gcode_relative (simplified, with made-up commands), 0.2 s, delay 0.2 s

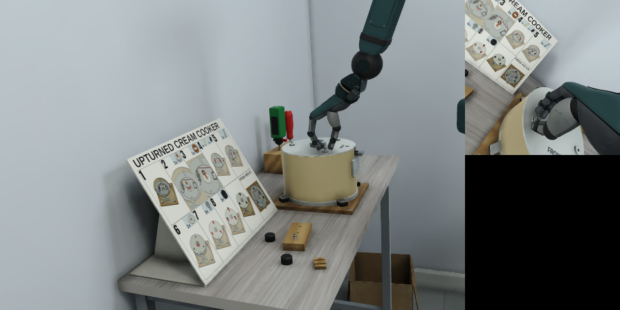R 290 -379 176, 0 0 -100, 49 -87 0, 14, tips 15 33 124, 24 62 125, 6 62 125. Base. Camera 1092 635 499, -44 -86 -25, -87 48 -10

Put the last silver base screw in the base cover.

G91 G1 X0.0 Y0.2 Z3.4 A0.0 B0.0 C0.0 S17.6
